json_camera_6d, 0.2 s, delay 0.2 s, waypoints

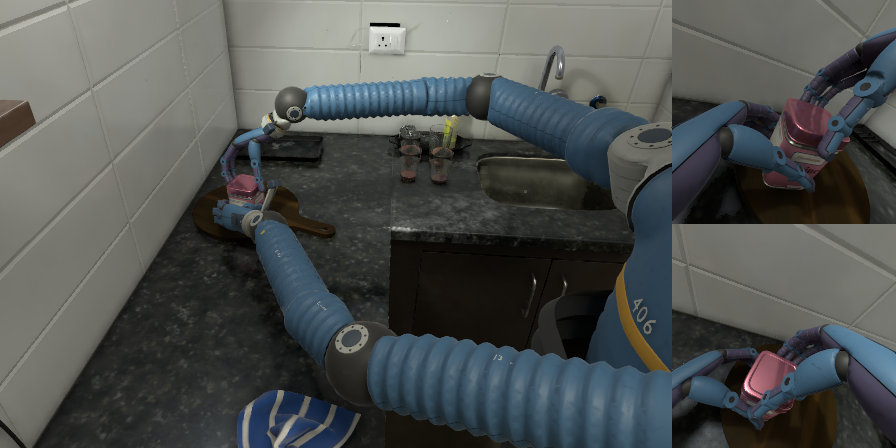R -234 -107 1298, -16 95 27, -91 -24 33, 82, tips 15 -11 143, 23 85 142, 6 87 142, -11 86 137. L -229 -45 1327, 8 -18 98, 100 6 -7, 79, tips 15 5 144, 23 -88 142, 6 -90 142, -11 -91 138. Camera 778, 0 -82 -57
{"right": {"position": [-0.234, -0.107, 1.298], "rotation": [-0.380, 0.198, -0.904, -0.912, -0.245, 0.330], "gripper": 0.082, "thumb": [0.015, -0.011, 0.143], "index": [0.023, 0.085, 0.142], "middle": [0.006, 0.087, 0.142], "ring": [-0.011, 0.086, 0.137]}, "left": {"position": [-0.229, -0.045, 1.327], "rotation": [0.043, -0.982, -0.184, 0.996, 0.056, -0.066], "gripper": 0.079, "thumb": [0.015, 0.005, 0.144], "index": [0.023, -0.088, 0.142], "middle": [0.006, -0.090, 0.142], "ring": [-0.011, -0.091, 0.138]}}

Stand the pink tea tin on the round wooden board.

{"right": {"position": [-0.233, -0.104, 1.300], "rotation": [-0.377, 0.199, -0.905, -0.912, -0.253, 0.324], "gripper": 0.067, "thumb": [0.014, 0.006, 0.146], "index": [0.023, 0.075, 0.141], "middle": [0.006, 0.082, 0.141], "ring": [-0.011, 0.083, 0.137]}, "left": {"position": [-0.229, -0.045, 1.327], "rotation": [0.040, -0.982, -0.182, 0.996, 0.054, -0.069], "gripper": 0.064, "thumb": [0.014, -0.010, 0.147], "index": [0.022, -0.076, 0.141], "middle": [0.006, -0.083, 0.141], "ring": [-0.011, -0.088, 0.137]}}
